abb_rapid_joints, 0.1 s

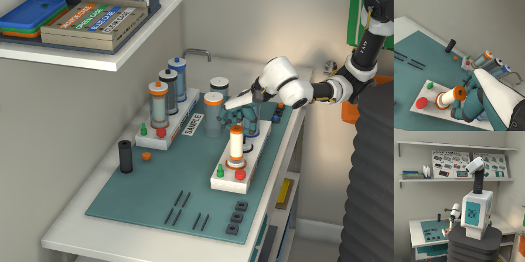R joints -16 23 129 -12 -96 66, 313 -380 965, 3 1 -100, 51 -86 1, 18, tips 17 24 107, 17 68 108, 7 45 63, -10 42 56, -22 42 51. Torso joints 456. Base. Camera 1228 858 1889, -46 -72 -51, -84 54 -1
MoveAbsJ [-16.1,23.0,129.4,-12.2,-95.9,66.4], vmax, fine, tool0;
g_MoveTo 17.8;
Set_thumb [17.2,23.6,106.8];
Set_index [17.0,68.2,108.2];
Set_middle [6.7,44.7,62.7];
Set_ring [-10.0,42.4,56.0];
Set_little [-21.8,41.7,50.8];
Set_torso [455.7];
Set_base [0.0,0.0,0.0];

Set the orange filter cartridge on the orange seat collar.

MoveAbsJ [-16.6,22.7,128.6,-12.6,-94.6,66.6], vmax, fine, tool0;
g_MoveTo 2.9;
Set_thumb [17.2,33.3,103.4];
Set_index [18.7,55.9,103.0];
Set_ring [-10.5,41.9,56.6];
Set_little [-21.1,41.0,51.4];
Set_base [-0.1,0.0,0.0];
